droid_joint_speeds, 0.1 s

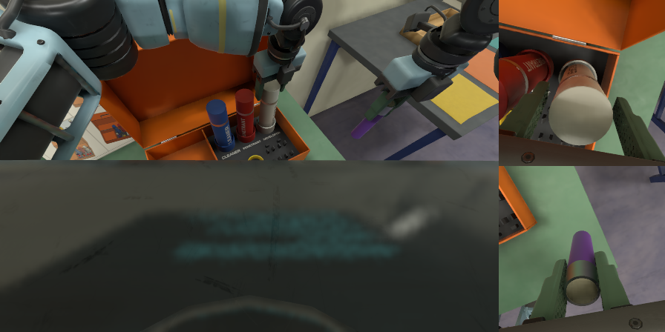R joints 106 64 -75 123 96 -101 44, 390 -293 227, 2 0 -100, 27 -96 1, 28. L joints 116 -3 -100 71 -89 85 -79, 518 -59 172, 16 9 -98, 46 -89 0, 66. Torso joints 476. Base. Head 0 66. Camera 125 0 523, 41 0 -91, 0 -100 0

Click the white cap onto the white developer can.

[0.00, 0.00, 0.00, 0.00, 0.00, 0.00, 0.00, 0.80, 0.10, 0.01, 0.07, 0.04, 0.07, 0.09, 0.01, 0.40, -0.001, 0.000, 0.000, 0.00, 0.00, 0.00]
